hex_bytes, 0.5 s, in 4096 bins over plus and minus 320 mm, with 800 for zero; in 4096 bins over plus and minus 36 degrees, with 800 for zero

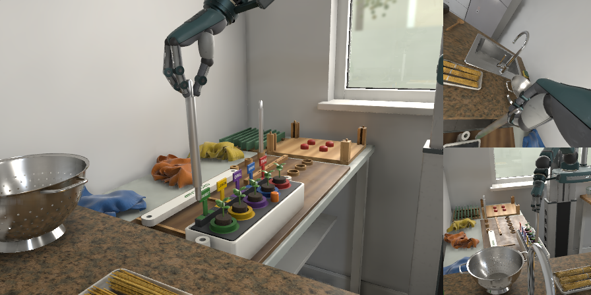R -58 61 636, -6 100 -1, -93 -6 -36, 2, tips 14 36 124, 22 55 126, 4 52 124. Base. Camera 427, -1 26 97, 100 4 0

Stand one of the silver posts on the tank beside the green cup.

82F81E87F7EC8177F4FFF800800800800800800800800800800800800
